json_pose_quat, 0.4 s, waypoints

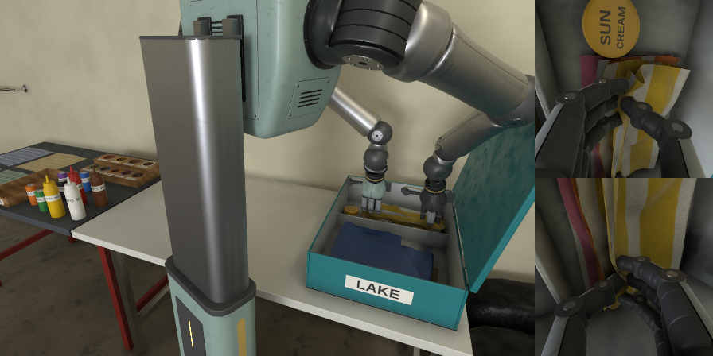R 633 -198 66, 35 6 -93, 87 35 35, 0, tips 0 -8 144, 23 1 146, 0 9 148, -23 -2 144. L 565 -23 69, 32 11 -94, 88 32 34, 0, tips 0 5 143, 23 -4 144, 0 -11 148, -23 -5 145. Base. Camera -410 -524 648, 62 67 -41, 73 -68 -1
{"right": {"position": [0.633, -0.198, 0.066], "rotation": [0.130, 0.555, 0.812, 0.128], "gripper": 0.000, "thumb": [0.000, -0.008, 0.144], "index": [0.023, 0.001, 0.146], "middle": [0.000, 0.009, 0.148], "ring": [-0.023, -0.002, 0.144]}, "left": {"position": [0.565, -0.023, 0.069], "rotation": [0.101, 0.565, 0.807, 0.141], "gripper": 0.000, "thumb": [0.000, 0.005, 0.143], "index": [0.023, -0.004, 0.144], "middle": [0.000, -0.011, 0.148], "ring": [-0.023, -0.005, 0.145]}, "base": [0.000, 0.000, 0.000]}

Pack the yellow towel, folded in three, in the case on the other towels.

{"right": {"position": [0.631, -0.200, 0.070], "rotation": [0.132, 0.554, 0.812, 0.129], "thumb": [0.000, 0.001, 0.140], "index": [0.023, -0.001, 0.145], "middle": [0.000, 0.001, 0.145], "ring": [-0.023, 0.000, 0.145]}, "left": {"position": [0.564, -0.022, 0.072], "rotation": [0.102, 0.564, 0.807, 0.141], "thumb": [0.000, 0.000, 0.140], "index": [0.023, -0.006, 0.144], "middle": [0.000, -0.003, 0.145], "ring": [-0.023, -0.004, 0.144]}}
